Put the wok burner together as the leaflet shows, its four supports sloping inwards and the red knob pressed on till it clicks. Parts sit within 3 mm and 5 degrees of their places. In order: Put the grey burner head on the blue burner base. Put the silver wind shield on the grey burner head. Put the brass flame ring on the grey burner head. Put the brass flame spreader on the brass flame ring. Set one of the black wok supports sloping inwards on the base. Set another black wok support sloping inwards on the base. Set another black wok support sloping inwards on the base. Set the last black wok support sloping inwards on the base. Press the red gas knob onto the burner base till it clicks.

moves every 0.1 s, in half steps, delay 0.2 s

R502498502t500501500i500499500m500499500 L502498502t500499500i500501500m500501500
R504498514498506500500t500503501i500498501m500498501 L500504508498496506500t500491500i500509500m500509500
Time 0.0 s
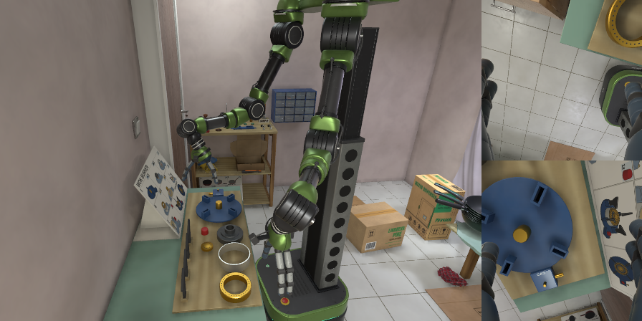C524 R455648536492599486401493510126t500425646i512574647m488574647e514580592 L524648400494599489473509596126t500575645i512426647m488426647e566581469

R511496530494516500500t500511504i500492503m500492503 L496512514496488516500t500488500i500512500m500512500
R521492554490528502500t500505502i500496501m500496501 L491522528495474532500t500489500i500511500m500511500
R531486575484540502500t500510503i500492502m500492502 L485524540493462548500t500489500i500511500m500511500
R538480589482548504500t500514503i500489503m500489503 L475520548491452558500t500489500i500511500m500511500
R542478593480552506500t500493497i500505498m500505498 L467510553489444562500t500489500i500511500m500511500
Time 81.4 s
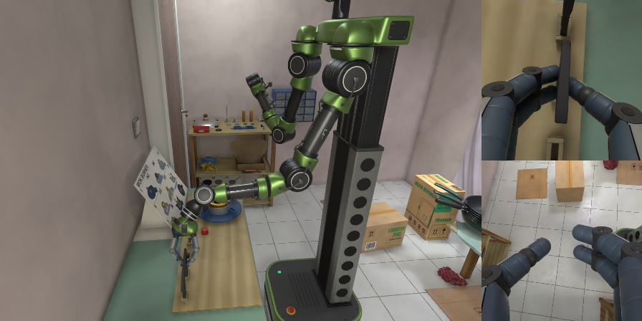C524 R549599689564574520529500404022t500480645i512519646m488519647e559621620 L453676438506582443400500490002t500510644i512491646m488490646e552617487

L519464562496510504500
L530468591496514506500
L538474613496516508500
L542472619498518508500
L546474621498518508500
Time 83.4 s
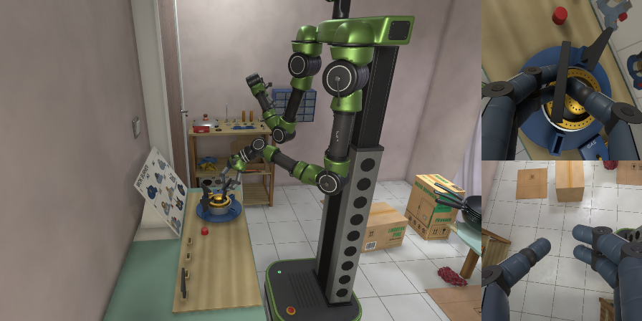C524 R549599689564574520529500404022t500480645i512519646m488519647e559621620 L485655533458581460413477544002t500509644i512491646m488490646e589624491

L534532581504520510500
L525538560502516508500
L515536534502510504500
L508530514
L504516504
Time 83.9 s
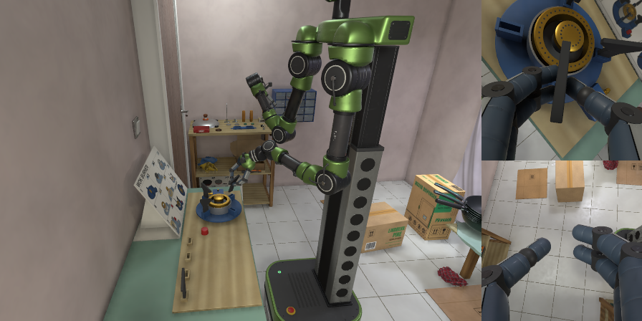C524 R549599689564574519529500404022t500480645i512519646m488519647e559621620 L493661553446578470423469556002t500509644i512491646m488490646e589624491

hold
L502500498
hold
Lt500479489
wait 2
L500502498502498500500
L498506498502496502500
L498506500502496502500
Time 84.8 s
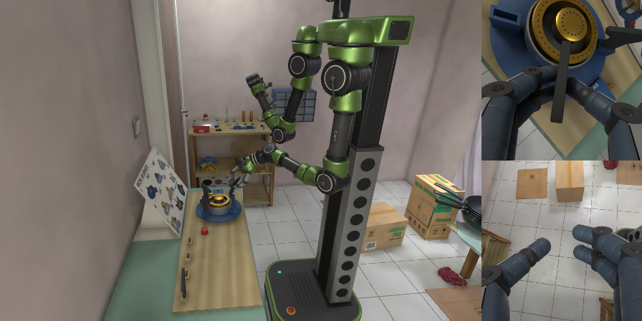C524 R549599689564574519529500404022t500480645i512519646m488519647e559621620 L493664554445579471424469557002t500509644i512491646m488490646e588624491

L502506500
L504506500
L504508498
L504508496
L506504494
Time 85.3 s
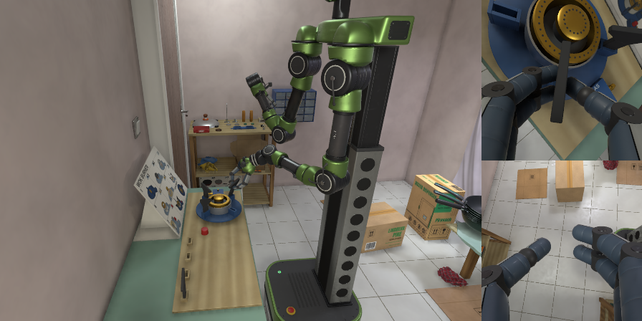C524 R549599689564574519529500404022t500480645i512519646m488519647e559621620 L492666554446579470423468555002t500509644i512491646m488490646e588624492

L508502494
L508500494500500498500
L502500500492500490500
L492498506484500480500
L484500514475500468500i500521489
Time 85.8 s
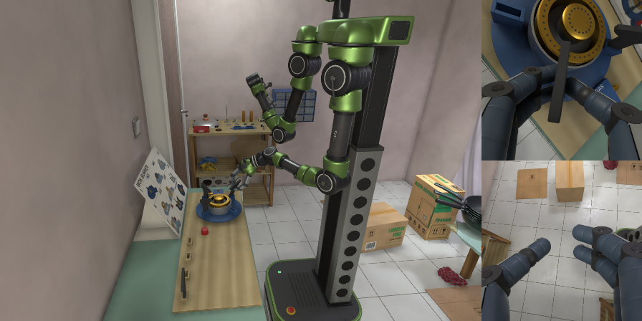C524 R549599689564574519529500404022t500480645i512519646m488519647e559621620 L493667553446579470423468556002t500509644i512491646m488490646e589624491

L478502518471500463500
L484502514477500472500
hold
hold
hold
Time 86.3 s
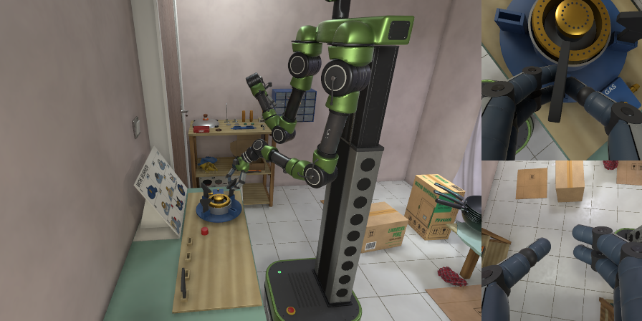C524 R549599690564574519529500404022t500480645i512519646m488519647e559621620 L490668556463582456419496559002t500509644i512491646m488491646e580623502

L498504502494500492500
L492512506490500486500
L490520508490500486500
L496522504
L500516500t500480490m500521489
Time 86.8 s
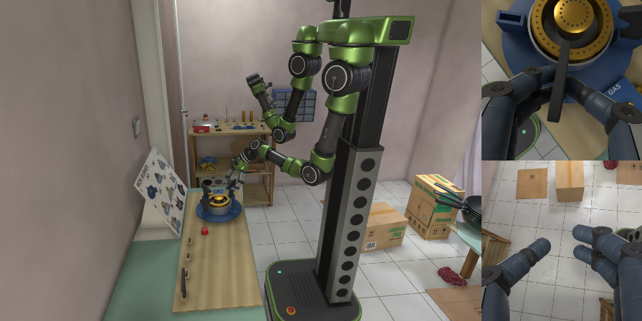C524 R549599689564575520529500404022t500480645i512519646m488519647e559621620 L489669556467582453419501559002t500509644i512491646m488491646e577622506

L502510498t500485493i500516492m500516492
Lt500495498i500506498m500506498
Lt500501500i500499500m500499500
Lt500502500i500498500m500498500
Lt500502500i500497500m500497500
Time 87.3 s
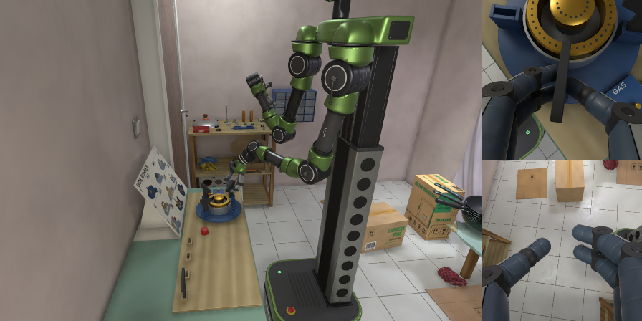C524 R549599689564575520529500404022t500480645i512519646m488519647e559621620 L489673557470582451419505559003t500511645i512490647m488490646e575622508

L502500498t500502500i500497500m500497500
hold
Lt500502500i500498500m500498500
L502494498t500504501i500496500m500496500
L502478498t500506501i500495500m500495500
L502460498
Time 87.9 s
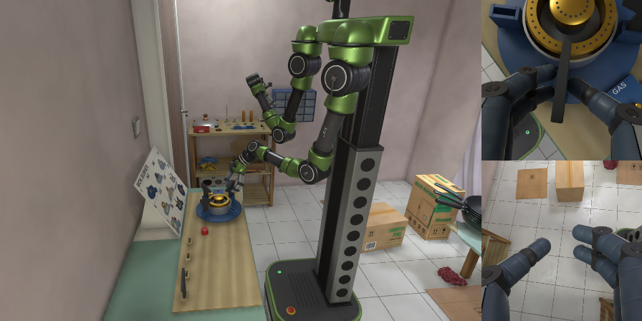C524 R549599689564574519529500404022t500480645i512519646m488519647e559621620 L489673557470582451419505559011t500514645i512486647m488486647e575622508

L502444498t500506500i500495500m500495500
L502440498i500496500
L500448490500498500500m500497500
L496464478498496500500t500501500i500499500m500499500
L487478448496490500500t500499500
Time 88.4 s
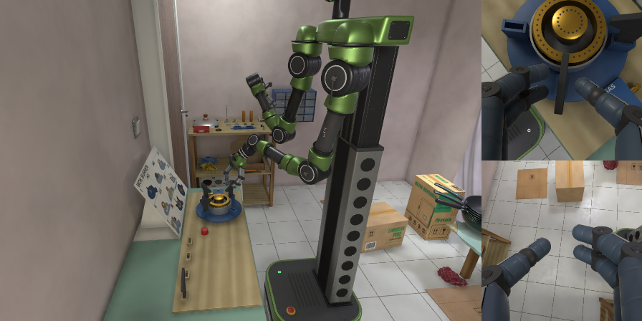C524 R549599689564574519529500404022t500480645i512519646m488519647e559621620 L488663557470582451419505559026t500522645i512479647m488479647e575622507

L479488420496484498500t500499500
L472494395496480498500
L468496381494480500500
L470496373494480500500
L472496371494480500500
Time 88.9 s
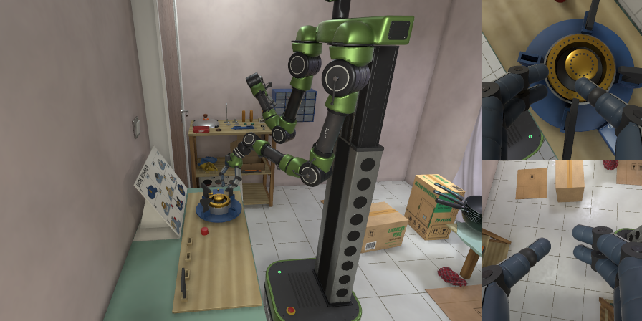C524 R549599689564574519529500404022t500480645i512519646m488519647e559621620 L484659542476581447414507550026t500522645i512479647m488478647e575622504

L474496370494480502500
L476496370494480502500
L476498370494480502500
L476498372494480502500
L476498370494482504500
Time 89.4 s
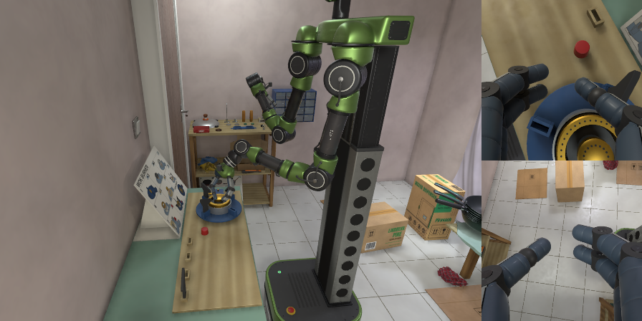C524 R549599689564574519529500404022t500480645i512519646m488519647e559621620 L477659513485579440407509536026t500522645i512479647m488478647e578623498

L474498370492482504500
L472500371494484506500
L470500373494484506500
L470500373494484506500
L468500373494484506500
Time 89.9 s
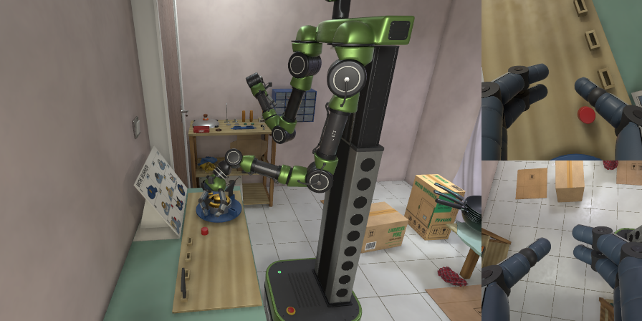C524 R549599689564575519529500404022t500480645i512519646m488519647e559621620 L471659484492576436403508522026t500522645i512479647m488478647e577623496

L466502373494484506500
L466502373494484506500
L466500373494484506500
L468500373494484506500
L470502373496484504500
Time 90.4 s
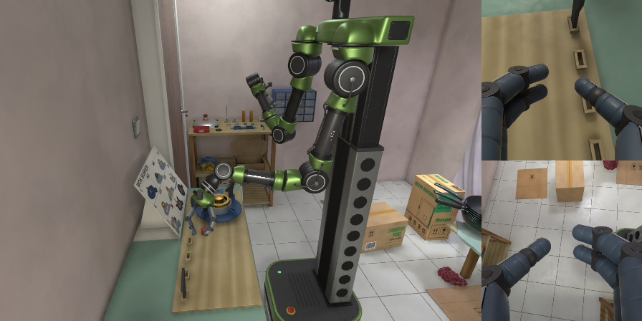C524 R549599689564575519529500404022t500480645i512519646m488519647e559621620 L463659455497573432400504509026t500522645i512479647m488478647e570622493

L472502375496484504500
L476502382498486504500
L480502396498488504500
L486504416498490504500
L491506436498492504500
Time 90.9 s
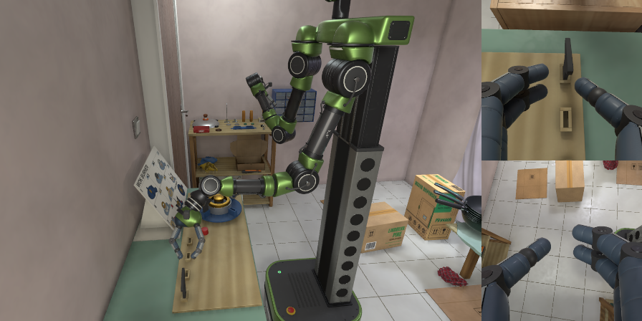C524 R549599689564574519529500404022t500480645i512519646m488519647e559621620 L457660430504571430400502497026t500522645i512479647m488478647e558619487

L497512462
L500516484
L502512496
L502506500500500500500
L502500500
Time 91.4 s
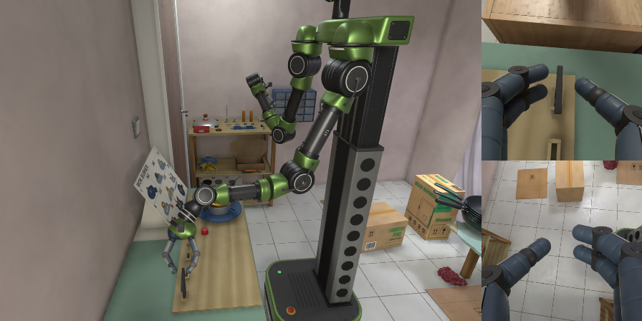C524 R549599689564574520529500404022t500480645i512519646m488519647e559621620 L455663416506571430400500491026t500522645i512479647m488478647e552617482

hold
hold
L502518500500498500500
L502538500
L502556502
L502558502t500496500i500504500m500504500
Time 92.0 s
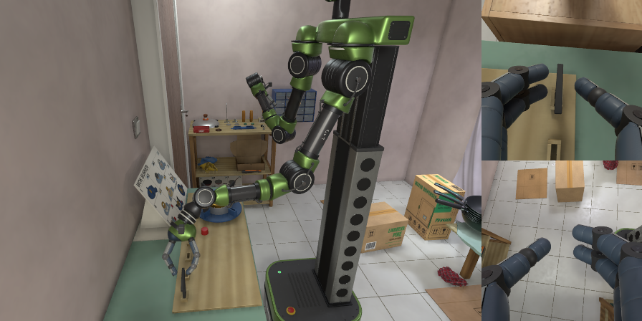C524 R549599689564574520529500404022t500480645i512519646m488519647e559621620 L455665416507571430400500491026t500522645i512479647m488478647e552616482

L504550500t500495500i500505500m500505500
L504538500t500495500i500505500m500505500
L502522500t500495500i500505500m500505500
Lt500495500i500505500m500505500
Lt500495500i500505500m500505500
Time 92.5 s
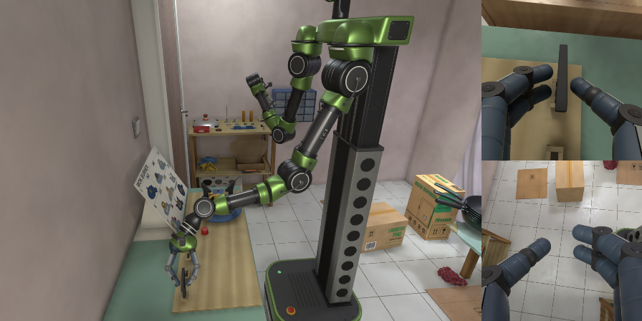C524 R549599689564574520529500404022t500480645i512519646m488519647e559621620 L455676417507571430400500490018t500517645i512483647m488483647e550615482

Lt500495500i500505500m500505500
Lt500495500i500506500m500505500
Lt500499500i500503500m500503500
Lt500491496i500507497m500508497
Lt500481490i500514493m500515493
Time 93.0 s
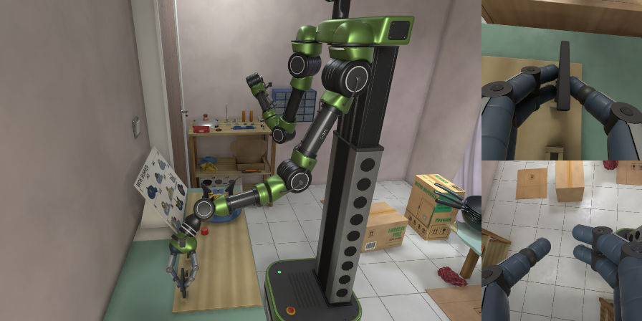C524 R549599689564574520529500404022t500480645i512519646m488519647e559621620 L455677417507571430400500490005t500511646i512489648m488489647e549615481

Lt500475484i500520489m500520489
L502496498t500476486i500519490
L502484500i500520490m500520490
L502472502498500502500
L502466512498504506500
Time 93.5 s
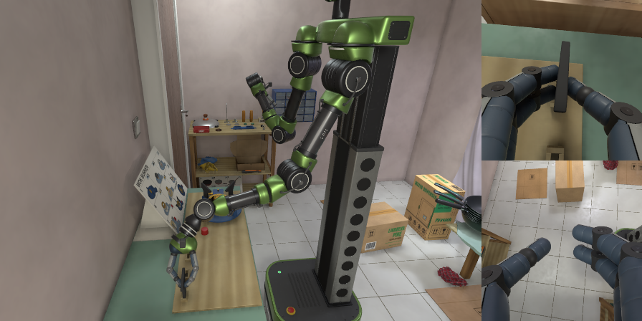C524 R549599689564574520529500404022t500480645i512519646m488519647e559621620 L455677417507571430400500490002t500509644i512490646m488490646e549615481

L503470528494510512500
L509478554492520524500
L515484578489532536500
L524488590491540544500
L532488591493546546500
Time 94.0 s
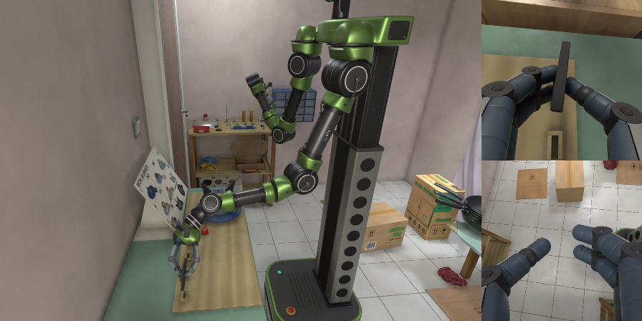C524 R549599689564574520529500404022t500480645i512519646m488519647e559621620 L455671423494569428400490499002t500509644i512490646m488490646e556618484

L536490591497550544500
L540490589501552542500
L542490589507554540500
L542492589511556536500
L542496593513560530500
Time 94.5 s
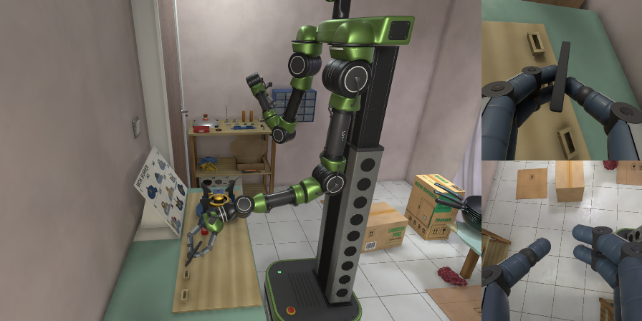C524 R549599689564574520529500404022t500480645i512519646m488519647e559621620 L461669444447556437415458533002t500509644i512490646m488490646e585624492

L542496593514562526500
L540496595514564524500
L536496595514564520500
L534494593510566516500
L530492591508566512500
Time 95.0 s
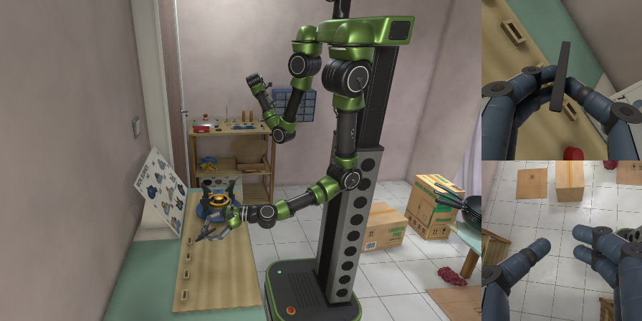C524 R549599689564574520529500404022t500480645i512519646m488519647e559621620 L469667466415546475449438560002t500509644i512490646m488490646e601623498

L530490589504568508500
L528490588500568504500
L528490586494568500500
L528490582488568496500
L527490578482568494500
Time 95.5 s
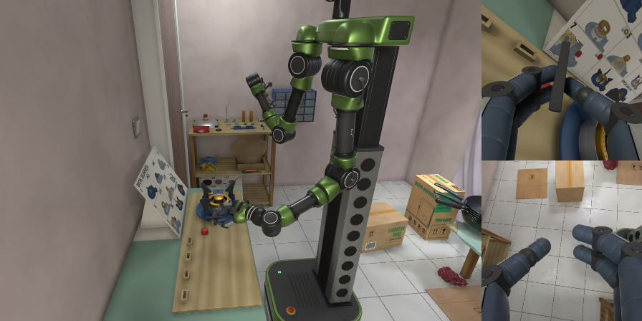C524 R549599689564574520529500404022t500480645i512519646m488519647e559621620 L475665486410539518485433573002t500509644i512490646m488490646e600623499

L527490574478566494500
L527492572474562494500t500478488m500521489
L527492570470560493500
L527490566464558493500
L527490562462554495500
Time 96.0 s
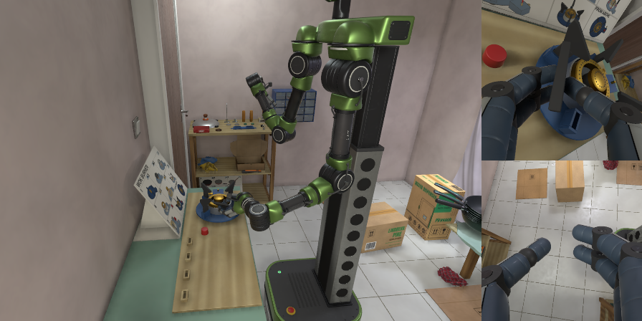C524 R549599689564574520529500404022t500480645i512519646m488519647e559621620 L483664507433549555526446580002t500509644i512490646m488490646e593624495

L523490554464546497500
L517494544470536501500
L513502528480522500500
L506508516490512500500
L504506506
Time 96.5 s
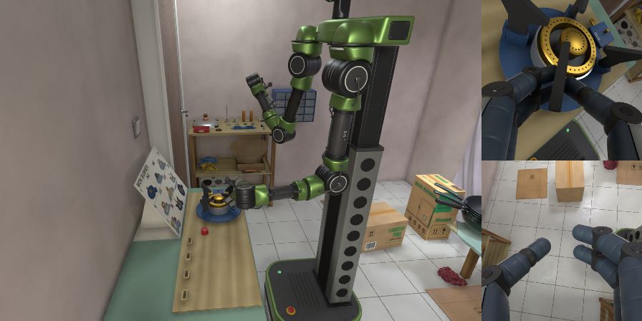C524 R549599689564574520529500404022t500480645i512519646m488519647e559621620 L489663520456567560553466578002t500509644i512490646m488490646e588624493

hold
L502500498
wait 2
L502504498498500502500
L500510498494500504500
L502512498
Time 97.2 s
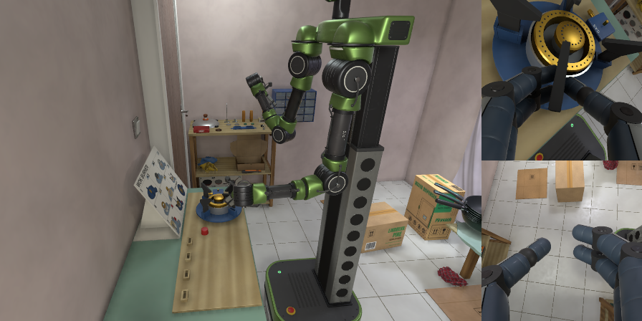C524 R549599689564574519529500404022t500480645i512519646m488519647e559621620 L489664521458569559556468577002t500509644i512490646m488490646e587624493

L500510498498500504500i500521489
L500508496
L498504494
L498502492
L498502494498500502500
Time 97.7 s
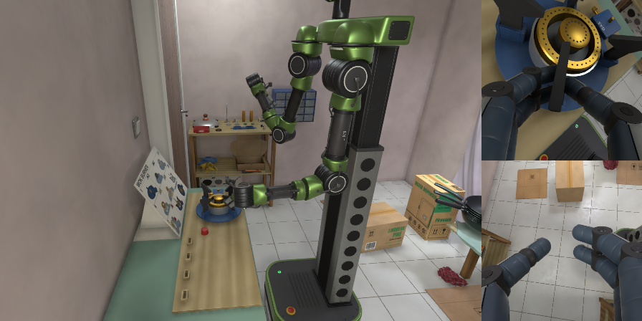C524 R549599689564574519529500404022t500480645i512519646m488519647e559621620 L489667521456569558556471577002t500509644i512490646m488490646e587624493

L504502500490500508500
L510502508478500516500
L518504518468500525500t500479489i500523488
L522508524463500529500
L518510518472500523500
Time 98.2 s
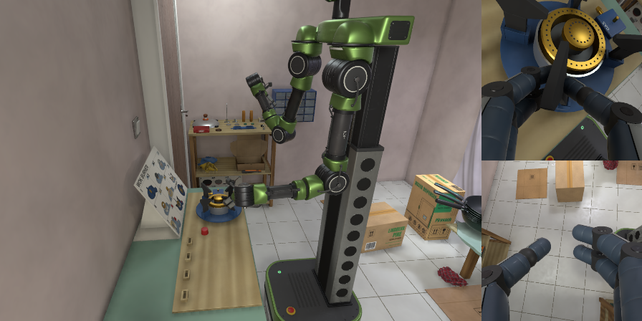C524 R549599689564574520529500404022t500480645i512519646m488519647e559621620 L488667521453570554557478579002t500508644i512489647m488490646e589624493

hold
L506512502
hold
hold
L504500500
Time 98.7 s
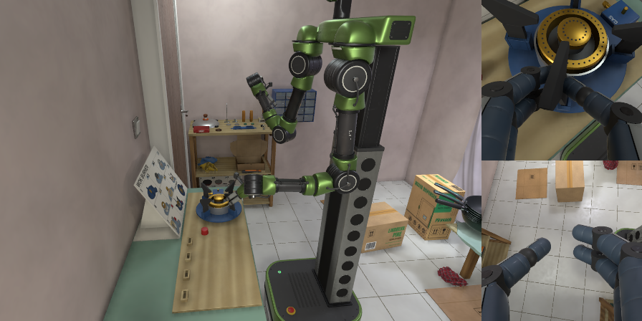C524 R549599689564575519529500404022t500480645i512519646m488519647e559621620 L491667523442570542559500581001t500508644i512489647m488490646e598623494

L504488500500500496500
L500486496508500492500
L496486492518500486500
L494492488526500480500
L492494486528500477500
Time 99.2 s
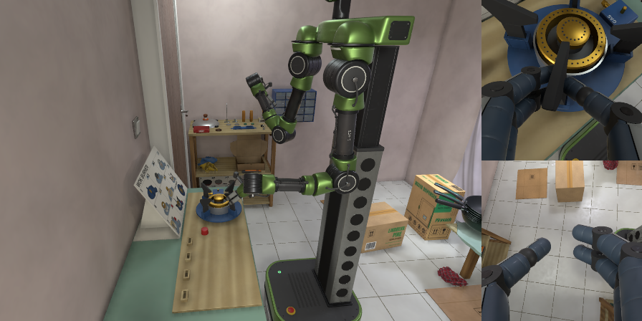C524 R549599689564574519529500404022t500480645i512519646m488519647e559621620 L491666523444571542559498581002t500508644i512489647m488490646e597623494

L494496488526500480500
L494496490520500484500
L498496494t500480490m500522489
hold
L502498498502500500500
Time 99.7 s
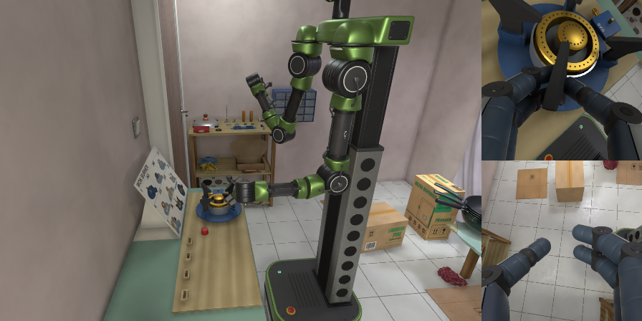C524 R549599689564574519529500404022t500480645i512519646m488519647e559621620 L489665521455570556557474578002t500508644i512489647m488490646e589624493

hold
hold
L504500502498496500500
L506504504496494502500
L506506504496494502500
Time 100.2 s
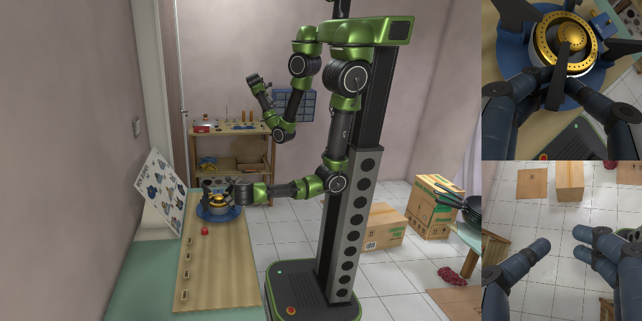C524 R549599689564574519529500404022t500480645i512519646m488519647e559621620 L489664521456569557556471578002t500509644i512490647m488490646e588624493

L504508502
L502508498
L502508498
L500506494
L498504494
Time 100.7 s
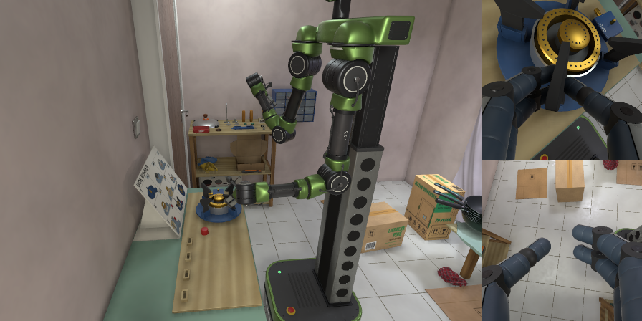C524 R549599689564575519529500404022t500480645i512519646m488519647e559621620 L489666522454570555554473580002t500509644i512490647m488490646e590624493

L498502492
L498502494498500500500
L504502500490500508500
L510502510480500516500
L518504518468500527500
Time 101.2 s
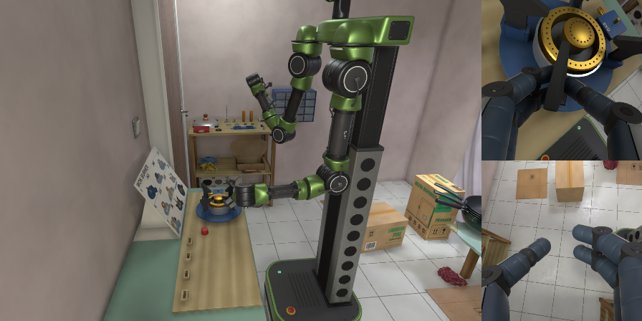C524 R549599689564574519529500404022t500480645i512519646m488519647e559621620 L488667521454570554554473580002t500509644i512490647m488490646e589624493

L520504520463500531500t500480490i500524487m500521489
L516504514472500523500
hold
hold
hold
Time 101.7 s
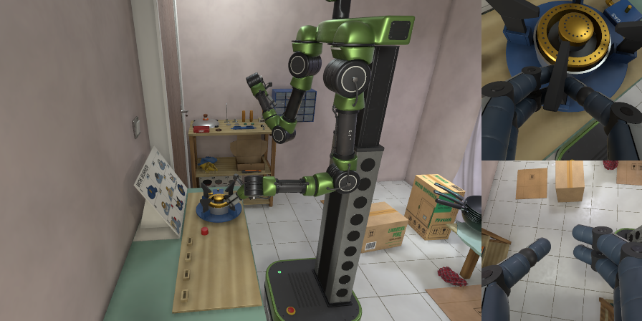C524 R549599689564575519529500404022t500480645i512519646m488519647e559621620 L491668524442571540556500583002t500509644i512490647m488491646e599623494

L502498500
L504498500498500502500
L506504504492500508500
L510512508486500512500
L510520508486500510500
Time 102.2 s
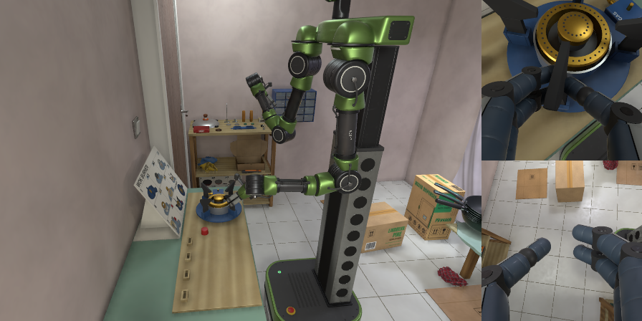C524 R549599689564574520529500404022t500480645i512519646m488519647e559621620 L491669524441571539556502583002t500509644i512490647m488491646e600623494

L508522504492500506500
L504518500
L502512500t500484493i500518491m500516492
Lt500495498i500506498m500506498
Lt500501500i500499500m500499500
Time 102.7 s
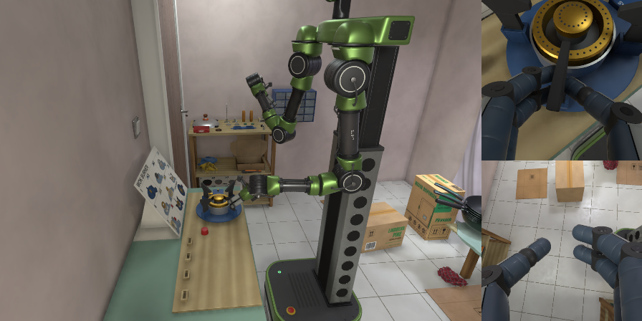C524 R549599689564574519529500404022t500480645i512519646m488519647e559621620 L492672525437570533556511582002t500509644i512490646m488491646e603623493

Lt500502500i500498500m500498500
Lt500503500i500497500m500497500
Lt500503500i500497500m500497500
hold
Lt500502500m500498500
L502496498t500504501i500497500m500496500
L502480498t500506501i500496500m500495500
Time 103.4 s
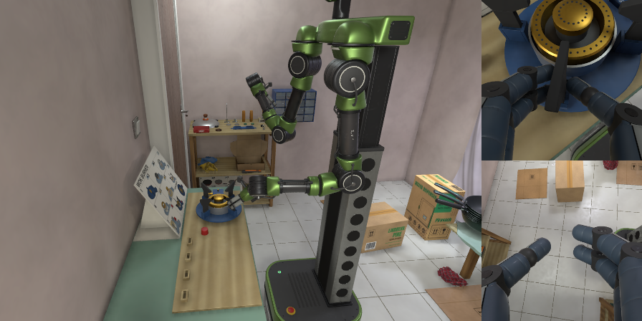C524 R549599689564574519529500404022t500480645i512519646m488519647e559621620 L492674525437570533556511582011t500514645i512485647m488486647e603623493

L502460498m500497500
L504442500t500506500i500495500m500495500
L502436498
L492444492502496496500
L476460480502492492500t500503500i500497500m500497500
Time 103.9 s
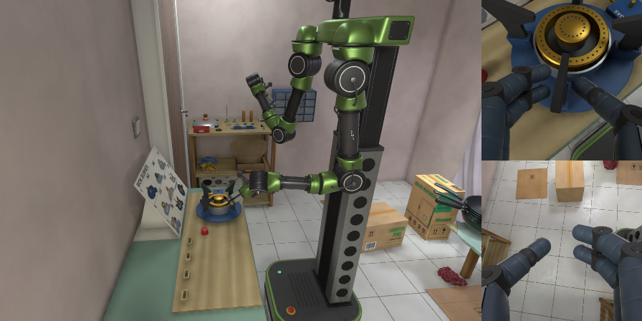C524 R549599689564574519529500404022t500480645i512519646m488519647e559621620 L492666525437570533556511582024t500521646i512480647m488480647e604622493

L449482459502486482500t500510500i500489500m500489500
L427500439500478474500t500510500m500490500
L415520422493474466500
L412534416489472462500
L418540416489474462500
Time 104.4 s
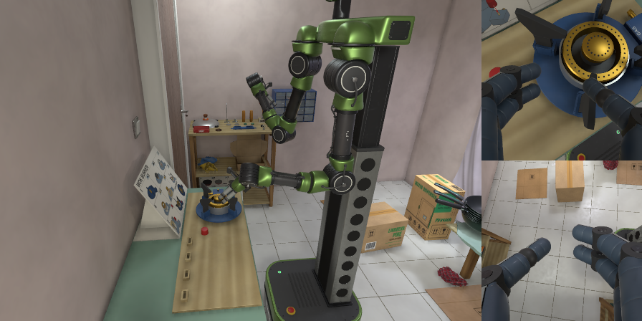C524 R549599689564575519529500404022t500480645i512519646m488519647e559621620 L482661517443577528548504588045t500532646i512470647m488470647e594624493

L427538421489474466500
L441534435491476472500
L455532449494478478500
L473530468
L490526484
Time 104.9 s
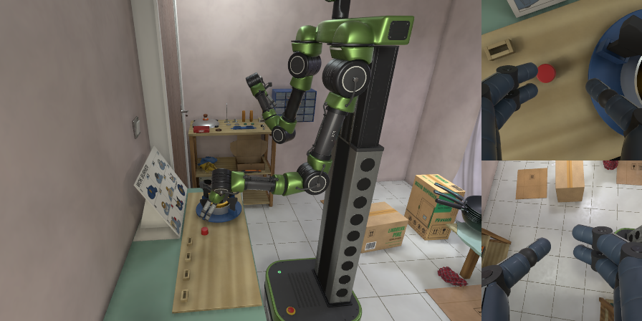C524 R549599689564574519529500404022t500480645i512519646m488519647e559621620 L467669501460591513532500595048t500533646i512468647m488468647e569622490

L498516496500498500500
hold
L502500500
hold
hold
L502518496
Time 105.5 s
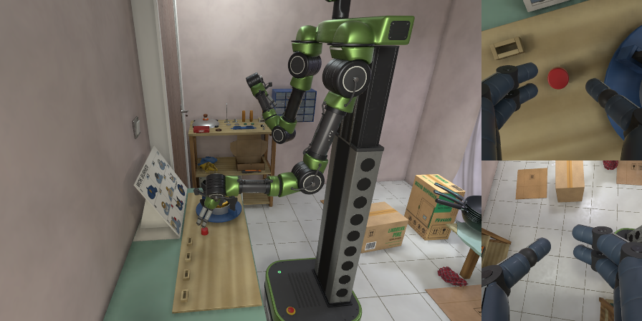C524 R549599689564575519529500404022t500480645i512519646m488519647e559621620 L463675497464593510526500597048t500533646i512468647m488468647e564621489

L500536494
L500550494
L500552496t500496500i500505500m500505500
L502546496t500495500i500506500
L502534498t500495500i500506500m500506500
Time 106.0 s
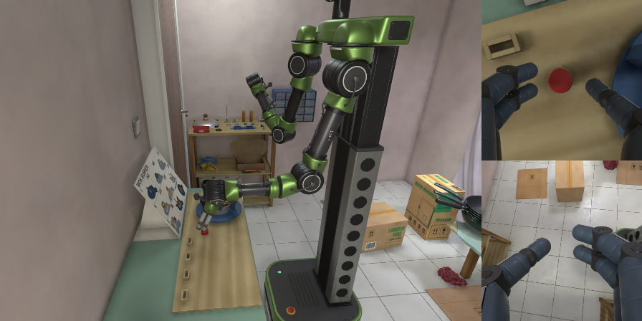C524 R549599689564574519529500404022t500480645i512519646m488519647e559621620 L463681497465593510526500597048t500533646i512468647m488468647e563621489

L502518498t500495500i500506500m500506500
Lt500495500i500506500m500506500
Lt500495500i500506500m500506500
L502502500t500495500i500506500m500506500
Lt500495500i500506500m500507500
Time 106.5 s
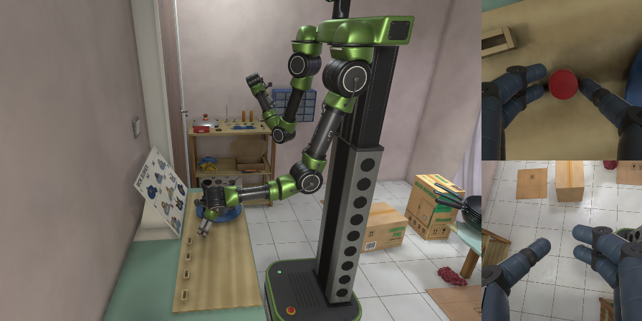C524 R549599689564575520529500404022t500480645i512519646m488519647e559621620 L463687496464593510526500597032t500525646i512477647m488475647e562620488

Lt500495500i500506499m500507499
Lt500500499i500501499m500508499
Lt500500499i500501499m500508499
Lm500507499
L502500502m500507499
